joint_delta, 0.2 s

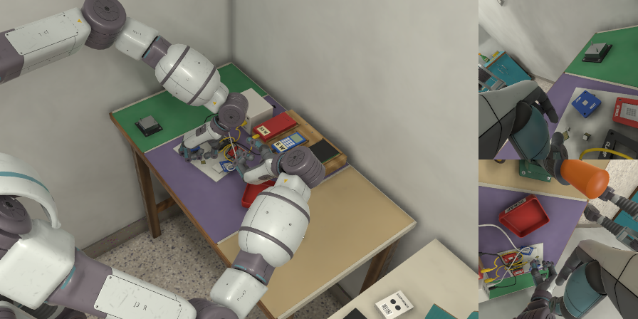R joints 46 28 -30 88 -82 89 -21, 678 -27 212, 21 97 -6, -65 10 -75, 12, tips 21 35 153, 23 81 155, 9 54 93. L joints 95 22 -122 74 -72 88 20, 633 161 26, 3 -2 -100, 88 -47 3, 9, tips 24 -37 133, 26 -79 135, 9 -54 93. Torso joints 552. Base. Camera 87 -815 1234, 40 55 -74, 82 -58 1

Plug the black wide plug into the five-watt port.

R500500500501500500500501t500500500i500500500m500500500 L488489503472506502494496t501497499i501504499m500500497 B500500500
